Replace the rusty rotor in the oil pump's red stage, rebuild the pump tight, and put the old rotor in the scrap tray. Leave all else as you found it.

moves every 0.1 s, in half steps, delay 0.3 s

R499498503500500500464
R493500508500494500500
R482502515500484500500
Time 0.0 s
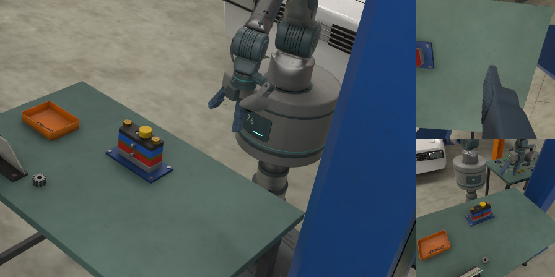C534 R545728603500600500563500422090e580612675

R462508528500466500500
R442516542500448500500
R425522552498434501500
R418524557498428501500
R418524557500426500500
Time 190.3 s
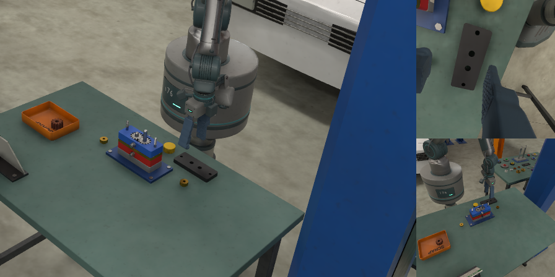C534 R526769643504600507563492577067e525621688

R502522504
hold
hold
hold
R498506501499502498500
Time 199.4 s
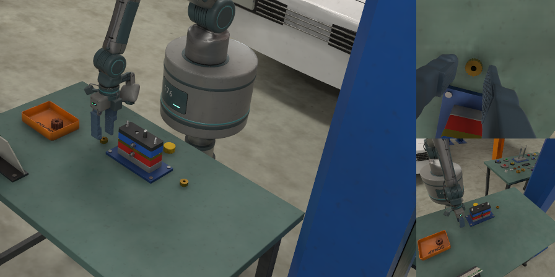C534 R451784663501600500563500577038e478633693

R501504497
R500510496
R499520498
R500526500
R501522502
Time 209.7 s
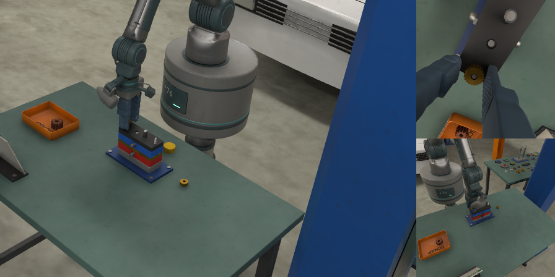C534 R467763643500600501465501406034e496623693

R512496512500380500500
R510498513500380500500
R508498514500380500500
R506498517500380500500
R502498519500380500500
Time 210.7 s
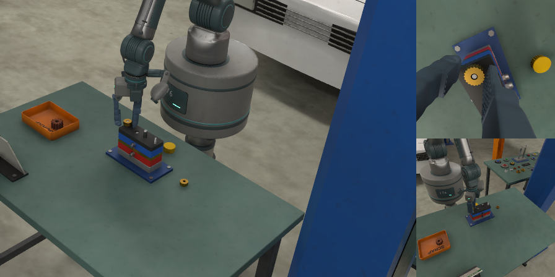C534 R471763648499600499596501528034e499620696

R486498508500378500500
R485498505501380502500
R485498500501380502500
R488498497500384500500
R490500498500398500500
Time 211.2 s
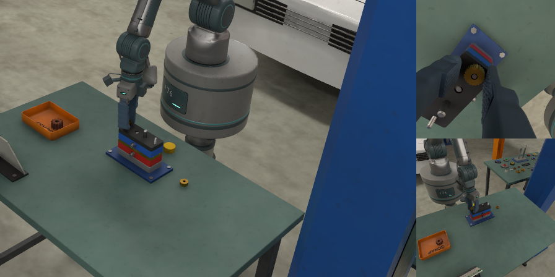C534 R469763650501600499518501598034e497620697

R492498497500424500500
R498498496500460500500
R504498498498488501466
hold
hold
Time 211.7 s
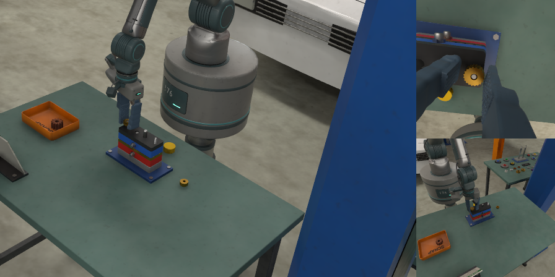C534 R465764650501600500430500572034e495622696

hold
hold
R501496502500500500500
R502496504500512500500
R504496505499544498500
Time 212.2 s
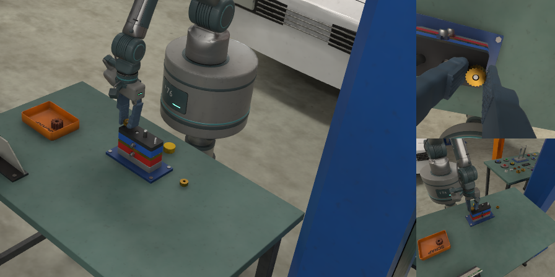C534 R466764649500600500427500568024e495622696

R507498506499578498500
R511498506500602500500
R512498503500616500500
R512498501499620498500
R513498499499620498500
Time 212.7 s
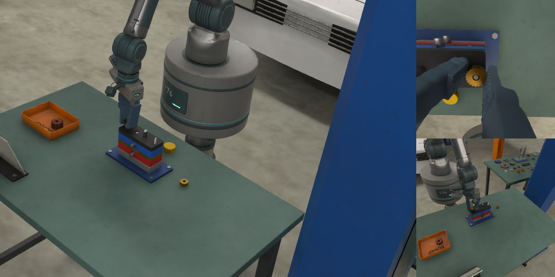C534 R467764650500600500459500591024e496621696

R512498497500620500500
R510498493498620501500
R507498492498622501500
R505496491497622499500
R502496490497620499500
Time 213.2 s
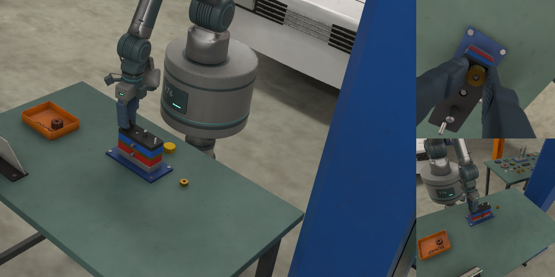C534 R470764649500600500553500585024e497621696

R499498489498620501500
R498498490498620501500
R496496491498620501500
R492498493500620500500
R490498493500622500500
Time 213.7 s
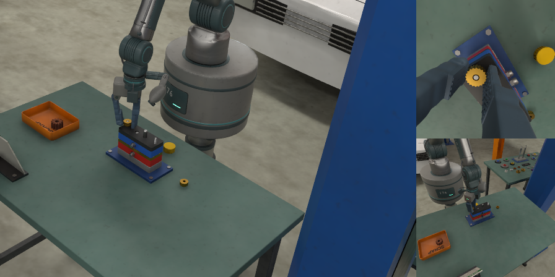C534 R471764647500600500600500491024e498621695

R489498496499622503500
R488498499501620502500
R488498503500620500500
R487498506501620502500
R488498508501620502500
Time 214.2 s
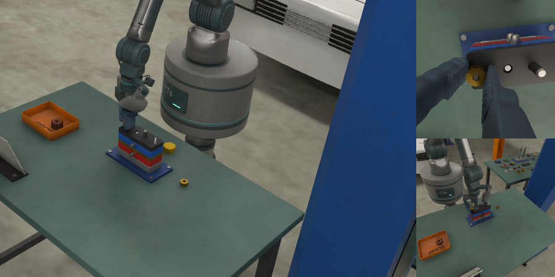C534 R469764644500600500526500403024e497623693

R491498509501620502500
R492498512500620500500
R495498513500620500500
R498496514502620499500
R500496513502616499500
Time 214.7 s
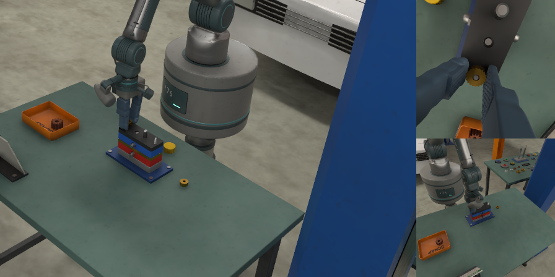C534 R466764645500600500425500433024e495623694

R501496513502602499500
R502496510502578499500
R502496505502540499500
R502496504500512500500
hold
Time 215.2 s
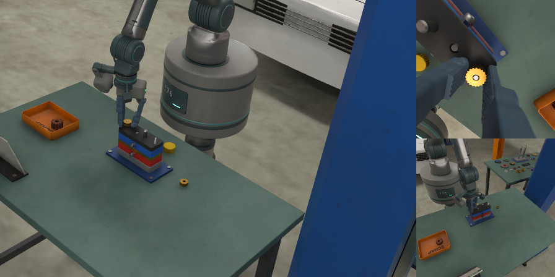C534 R465764648500600500404500528024e495622695

hold
R501496502500500500510
R501496502500500500509
hold
hold
hold
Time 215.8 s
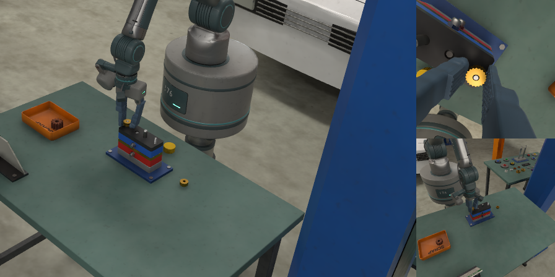C534 R465764648500600500408500538024e495622695

hold
R500498500500486500500
R497496497500456500500
R495494494499424498500
R498496490499398498500
R502498490500384500500
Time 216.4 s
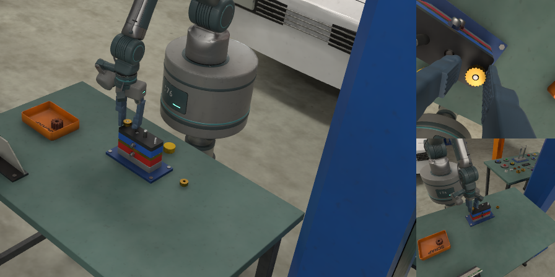C534 R465764648500600500406500535033e495622695

R506498489498380501500
R510496489498380501500
R512496492498380501500
R514498496500380500500
R514498498500380500500
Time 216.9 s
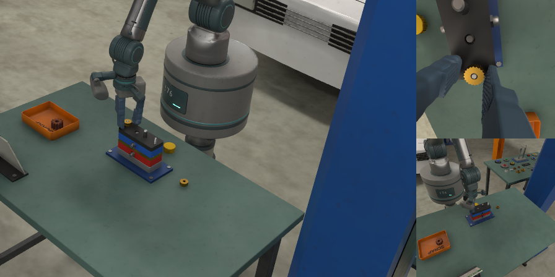C534 R465764645500600501415501448033e495623694

R515498500500378500500
R515496504500378500500
R515496509499380498500
R512498512499380498500
R511498515500380500500
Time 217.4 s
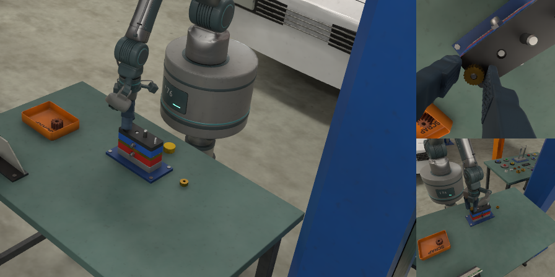C534 R468764643499600501509501400033e497623693

R509498516500380500500
R506498517500380500500
R501498517500380500500
R497496517500380500500
R495496518500380500500
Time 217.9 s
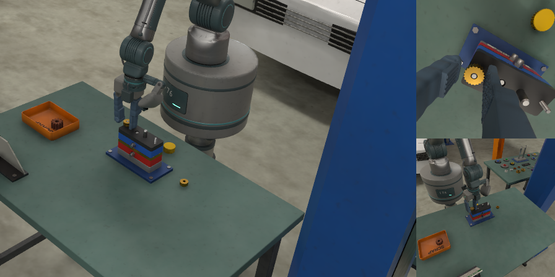C534 R472764646499600500596501474033e499621695

R492498517500380500500
R491498513500378500500
R487498510500378500500
R486498508500380500500
R485498505500380500500
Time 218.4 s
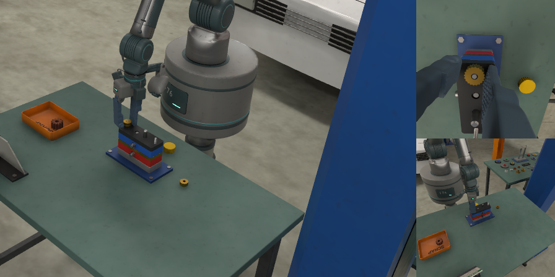C534 R471763649500600499575501566033e498620697

R485498500501380502500
R488498499501384502500
R490498498500398500500
R494498496500424500500
R498498496500460500500
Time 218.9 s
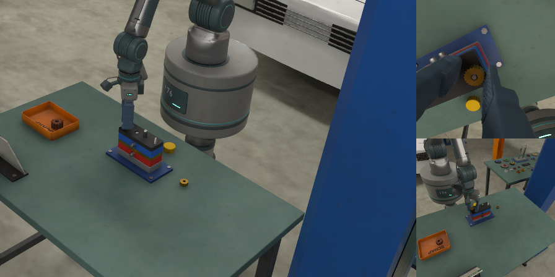C534 R466764650500600500464500593033e496621697

R502498499500488500467
R503498501
hold
hold
hold
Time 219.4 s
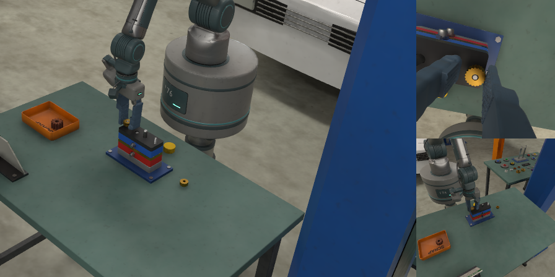C534 R465764649501600500426500568033e495622696

hold
R500498504498512501500
R502498505498544501500
R508498507499578498500
R510498507499604498500
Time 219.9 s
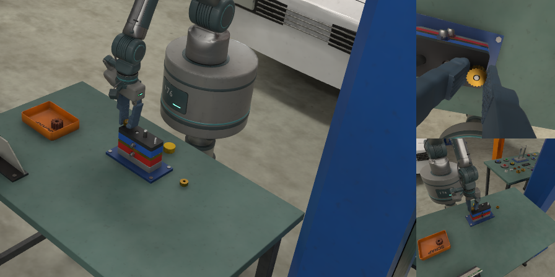C534 R466764649500600501427500568022e495622696

R511498506500616500500
R512498503500620500500
R513498500498620501500
R513498499498620501500
R511498495497620499500
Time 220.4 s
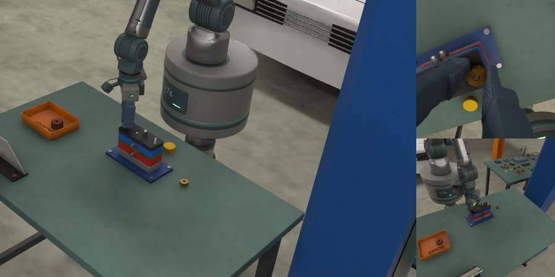C534 R468764650500600500501500600022e497621696

R510498493497620499500
R507498492497620499500
R504498489497622499500
R502498490498622501500
R499498489498620501500
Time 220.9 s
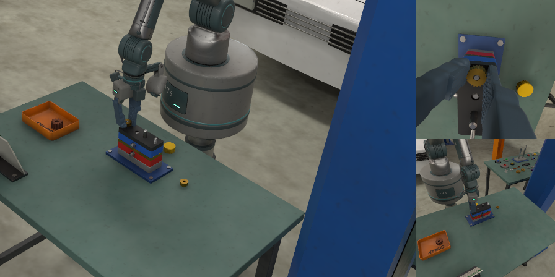C534 R470764648500600501590500545022e498621695

R496498491498620501500
R494498492498620501500
R490498493499620503500
R489498496499620503500
R488498497501620502500
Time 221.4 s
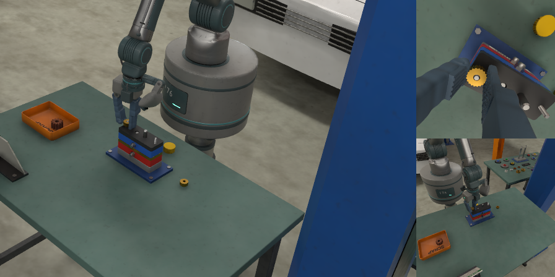C534 R470764645500600501586500449022e498622694

R487498501501620502500
R488498503501620502500
R487498506501620502500
R489498509501620502500
R490498511501622502500
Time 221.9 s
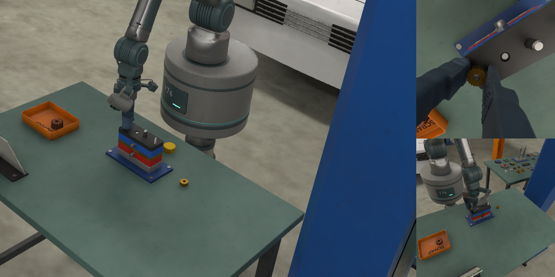C534 R467764644501600500482500402022e496623693

R492498512503622501500
R495498513502620499500
R498498514502614499500
R500498513502600499500
R501498511500576500500
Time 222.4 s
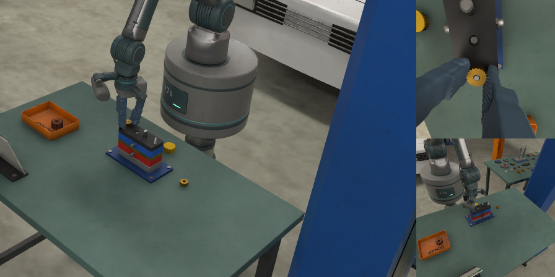C534 R465764646500600500408500462022e495623694

R501498506500540500500
hold
R499498503500502500500
hold
hold
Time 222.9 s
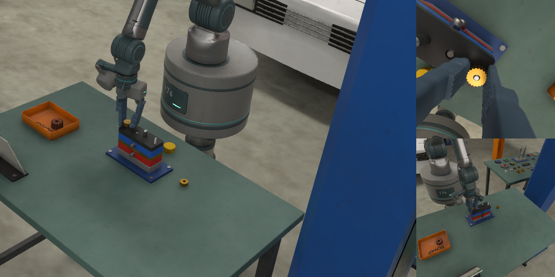C534 R465764648500600500407500537022e495622695

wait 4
R501498502500500500511
hold
hold
hold
R501496502500492500500
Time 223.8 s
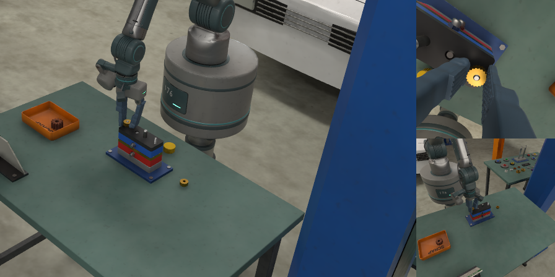C534 R465764648500600500408500539023e495622695

R498496501500464500500
R495494498500432500500
R497496493500408500500
R499496489500394500500
R506498489500390500500
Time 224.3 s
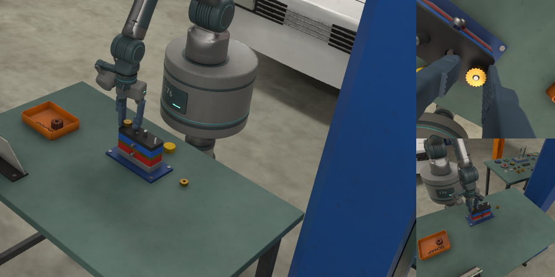C534 R465764648500600500404500529034e495622695

R508498490500388500500
R509498491500388500500
R510496493500388500500
R512496497500388500500
R514496498499388498500
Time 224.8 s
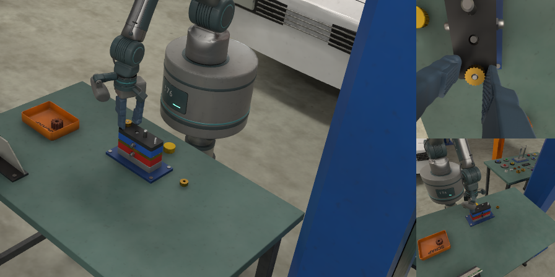C534 R465764644500600501427500432034e496623693

R514498502499388498500
R513498505498390501500
R512498508498390501500
R514496511500388500500
R510498513502388499500
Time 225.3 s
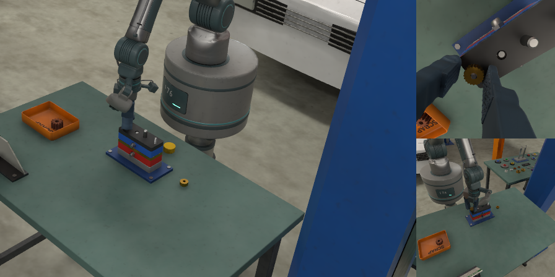C534 R468764643500600501511501401034e497623693

R508498514500388500500
R505498515499388498500
R504498518499388498500
R501498517500388500500
R499496516500388500500
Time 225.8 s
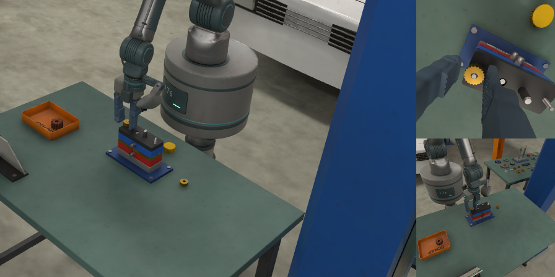C534 R471764645499600500590501457034e499622694

R494496516500390500500
R491498513500390500500
R490498511500388500500
R489498509500388500500
R486498508501388502500
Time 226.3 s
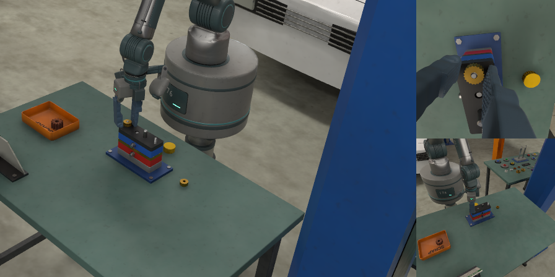C534 R471764649500600499584500555034e498620696

R486498504501390502500
R487498501500402500500
R491498500500422500500
R497498499500456500500
R502498499500486500466
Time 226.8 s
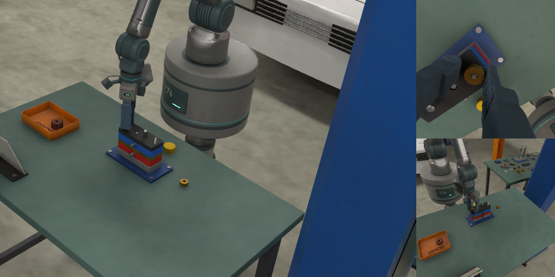C534 R468764651500600500497500600034e496621697

R502498499
hold
hold
hold
hold
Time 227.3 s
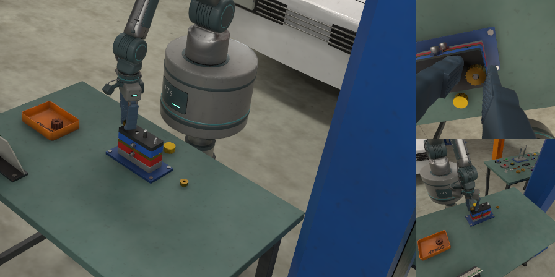C534 R467764650501600500461500592024e496621696

R500498504498508501500
R503498503498534501500
R506498504497566499500
R510498502497592499500
R512498501498604501500
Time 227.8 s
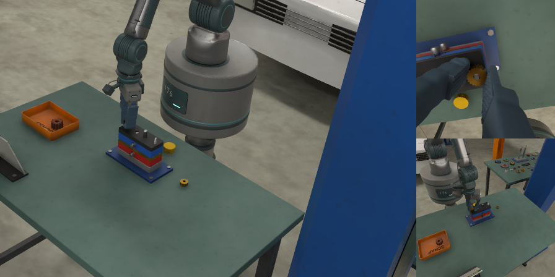C534 R467764650500600501466499594022e496621696

R511498499498610501500
R510498498497612499500
R509498496497612499500
R508498494498612501500
R506498493498612501500
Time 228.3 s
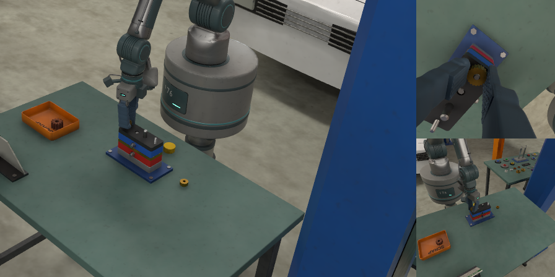C534 R469764649500600500551500586022e497621696

R505498491498610501500
R503498492498610501500
R500498491498612501500
R497498493498612501500
R495498494498612501500
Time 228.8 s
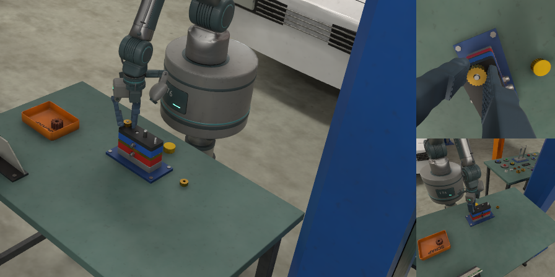C534 R471764647500600501599500512022e498621695

R493498494499612503500
R492498497501610502500
R492498497501610502500
R491498500501612502500
R490498502501612502500
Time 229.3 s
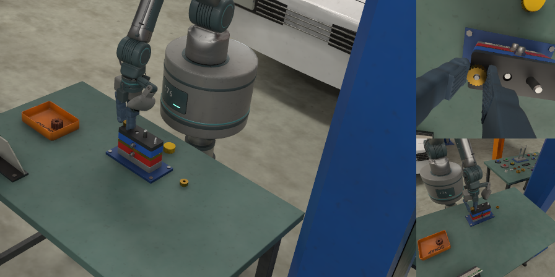C534 R470764645500600500562500421022e497622694

R491498504501608502500
R492498506500596500500
R494498505500582500500
R495498504502560499500
R498498505502546499500
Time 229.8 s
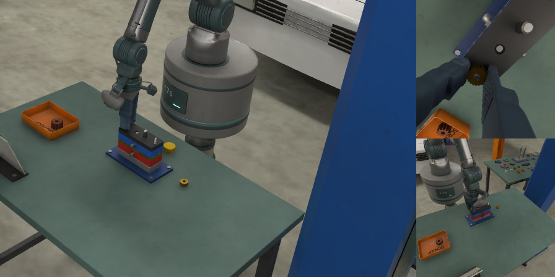C534 R467764644500600500466500406022e496623693

R498498505500544500500
R498498505500550500500
R498498505502552499500
R499498507502554499500
R499498507500554500500
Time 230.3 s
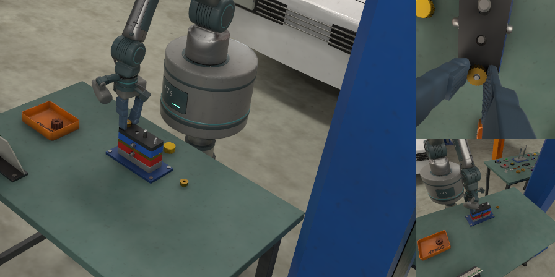C534 R466764645500600500421500438022e495623694

R499498507500554500500
R499498507502548499500
R501498506502540499500
R501498506500524500500
R502498504
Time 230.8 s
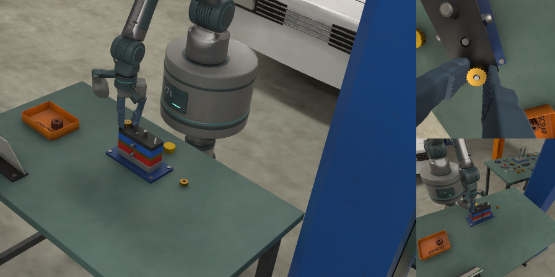C534 R465764646500600500402500479023e495623694

hold
hold
R502498504499504498510
hold
hold
hold
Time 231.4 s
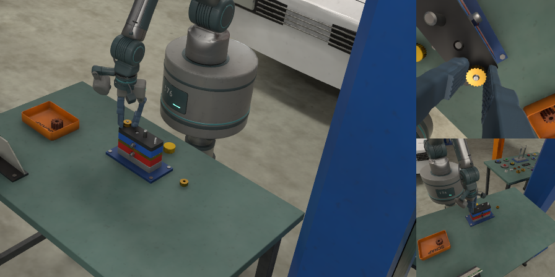C534 R465764647500600500400500497024e495623695

R502494504
R499482503
R499464503
R498440501500498500500
R502428499500492500504
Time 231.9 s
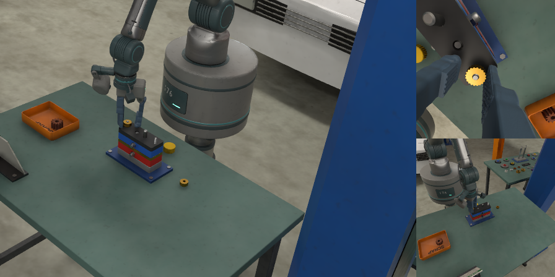C534 R465764647500600500400500498034e495623695

R515438493500466500500
R529456487500436500500
R543472478500410500500
R550482475500396500500
R554488473500388500500
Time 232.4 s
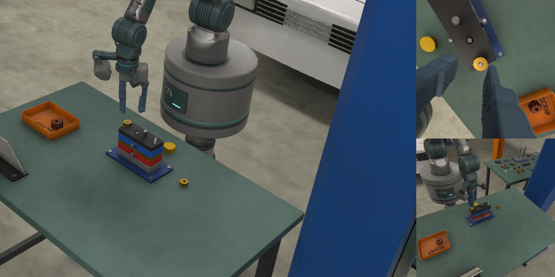C534 R468749645500600500403500474038e501616703

R554492473500388500500
R554494473500388500500
R553496476500388500500
R553498476499386498500
R552498474499388498500
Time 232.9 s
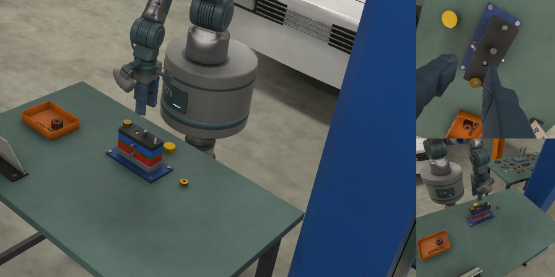C534 R481746637499600501470501405038e508615701

R552500474499388498500
R552502474499388498500
R553508476499388498500
R553512476499388498500
R554520473499386498500
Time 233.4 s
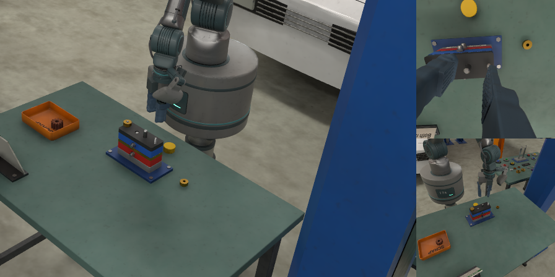C534 R494746631499600501559501419038e513616698

R554528473499386498500
R552544474500388500500
R551558477497392499500
R547578478497402499500
R538592483499418498500
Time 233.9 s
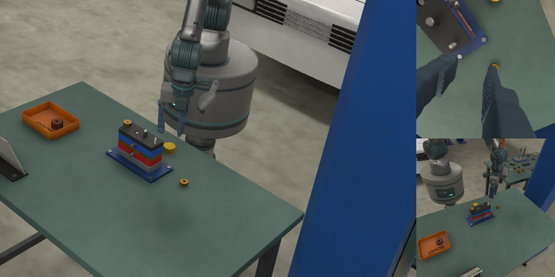C534 R509754622499600501598501520038e519621688

R525600488500442500500
R515594493500464500500
R508570498497484499500
R503544503497494499500
R500518504
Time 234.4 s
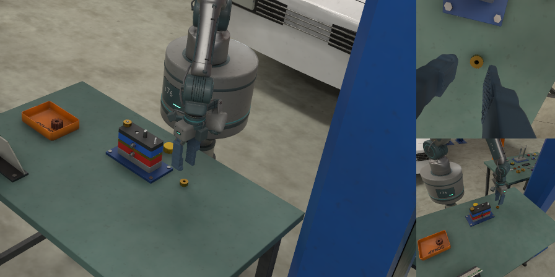C534 R518776618500600501567500574038e522632675

R500504504
hold
hold
R499502498
R498510496
R497520499
